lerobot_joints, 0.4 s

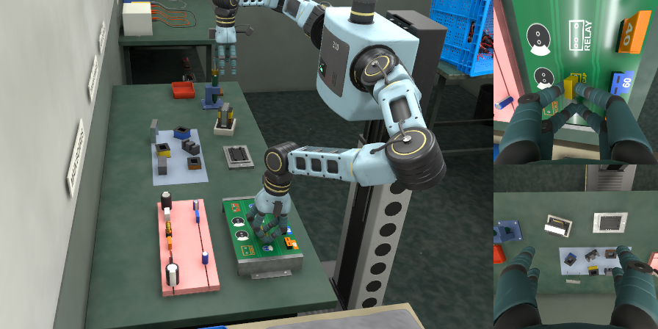R joints 116 85 -104 127 -81 98 133, 360 -323 277, 0 0 -100, 0 100 0, 112, tips 19 -66 131, 19 66 131, -19 66 131, -19 -66 131. L joints 47 80 -80 130 -123 66 -123, 346 287 58, 13 0 -99, -99 -1 -13, 5, tips 19 4 127, 19 -17 132, -19 -4 130, -19 6 130. Torso joints 745. Base. Camera 596 1181 826, -18 -83 -52, -98 19 4
{"right_j1.pos": 116.1, "right_j2.pos": 84.6, "right_j3.pos": -104.1, "right_j4.pos": 127.2, "right_j5.pos": -80.7, "right_j6.pos": 98.1, "right_j7.pos": 133.0, "right_grip.pos": 100, "right_thumb_x.pos": 18.6, "right_thumb_y.pos": -65.9, "right_thumb_z.pos": 131.2, "right_index_x.pos": 18.6, "right_index_y.pos": 65.7, "right_index_z.pos": 131.2, "right_middle_x.pos": -18.6, "right_middle_y.pos": 65.7, "right_middle_z.pos": 131.2, "right_ring_x.pos": -18.6, "right_ring_y.pos": -65.7, "right_ring_z.pos": 131.2, "left_j1.pos": 47.4, "left_j2.pos": 80.2, "left_j3.pos": -79.7, "left_j4.pos": 130.0, "left_j5.pos": -123.5, "left_j6.pos": 66.4, "left_j7.pos": -123.5, "left_grip.pos": 5, "left_thumb_x.pos": 18.7, "left_thumb_y.pos": 4.2, "left_thumb_z.pos": 127.1, "left_index_x.pos": 18.6, "left_index_y.pos": -17.1, "left_index_z.pos": 131.9, "left_middle_x.pos": -18.6, "left_middle_y.pos": -3.8, "left_middle_z.pos": 130.3, "left_ring_x.pos": -18.6, "left_ring_y.pos": 6.0, "left_ring_z.pos": 130.4, "t1.pos": 745.4, "forward.pos": 0.0, "left.pos": 0.0, "turn_left.pos": 0.0}

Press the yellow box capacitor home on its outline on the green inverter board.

{"right_j1.pos": 116.3, "right_j2.pos": 84.7, "right_j3.pos": -104.0, "right_j4.pos": 127.4, "right_j5.pos": -80.6, "right_j6.pos": 98.2, "right_j7.pos": 133.1, "right_grip.pos": 100, "right_thumb_x.pos": 18.6, "right_thumb_y.pos": -65.8, "right_thumb_z.pos": 131.2, "right_index_x.pos": 18.6, "right_index_y.pos": 65.7, "right_index_z.pos": 131.2, "right_middle_x.pos": -18.6, "right_middle_y.pos": 65.7, "right_middle_z.pos": 131.2, "right_ring_x.pos": -18.6, "right_ring_y.pos": -65.7, "right_ring_z.pos": 131.2, "left_j1.pos": 48.0, "left_j2.pos": 80.6, "left_j3.pos": -79.1, "left_j4.pos": 131.1, "left_j5.pos": -122.6, "left_j6.pos": 68.3, "left_j7.pos": -123.5, "left_grip.pos": 0, "left_thumb_x.pos": 18.8, "left_thumb_y.pos": -9.0, "left_thumb_z.pos": 120.9, "left_index_x.pos": 18.6, "left_index_y.pos": 17.6, "left_index_z.pos": 114.0, "left_middle_x.pos": -18.6, "left_middle_y.pos": 22.5, "left_middle_z.pos": 111.8, "left_ring_x.pos": -18.6, "left_ring_y.pos": -20.8, "left_ring_z.pos": 112.6, "t1.pos": 745.1, "forward.pos": -0.2, "left.pos": 0.2, "turn_left.pos": 0.0}
